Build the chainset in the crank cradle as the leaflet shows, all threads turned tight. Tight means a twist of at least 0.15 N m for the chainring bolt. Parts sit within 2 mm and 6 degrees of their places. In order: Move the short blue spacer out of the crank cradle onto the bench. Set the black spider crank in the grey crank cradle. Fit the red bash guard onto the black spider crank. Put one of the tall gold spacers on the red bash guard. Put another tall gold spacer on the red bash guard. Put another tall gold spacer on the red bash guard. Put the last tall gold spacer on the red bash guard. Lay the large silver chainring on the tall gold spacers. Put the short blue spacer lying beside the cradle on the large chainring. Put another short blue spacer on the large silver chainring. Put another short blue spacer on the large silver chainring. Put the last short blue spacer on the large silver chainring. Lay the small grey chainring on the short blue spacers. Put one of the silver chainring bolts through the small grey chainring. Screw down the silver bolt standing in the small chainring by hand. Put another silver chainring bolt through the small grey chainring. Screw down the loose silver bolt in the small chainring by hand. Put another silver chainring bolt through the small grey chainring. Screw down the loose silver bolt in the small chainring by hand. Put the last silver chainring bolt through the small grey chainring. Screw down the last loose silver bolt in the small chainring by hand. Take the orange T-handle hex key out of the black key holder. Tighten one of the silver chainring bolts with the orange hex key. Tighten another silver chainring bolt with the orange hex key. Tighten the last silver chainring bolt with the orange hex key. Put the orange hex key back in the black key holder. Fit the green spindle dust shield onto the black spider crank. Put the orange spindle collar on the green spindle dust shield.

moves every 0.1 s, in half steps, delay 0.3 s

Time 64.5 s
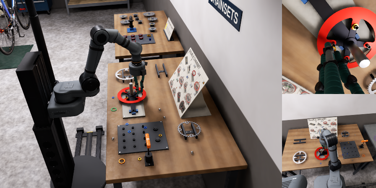C535 R482744616501600500401501486021e435639598

hold
hold
R500504500
R502508499
R503510500
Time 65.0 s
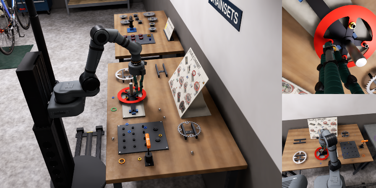C535 R482744617500600500401500486021e435639598

R503510500
R502510499
R500510500
R500512500
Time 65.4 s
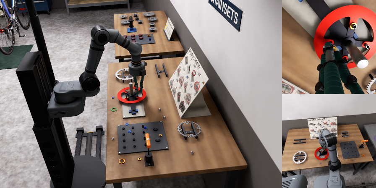C535 R483746617500600500401500486021e436639599

R500512500
R500510500
R500510500
R500508500
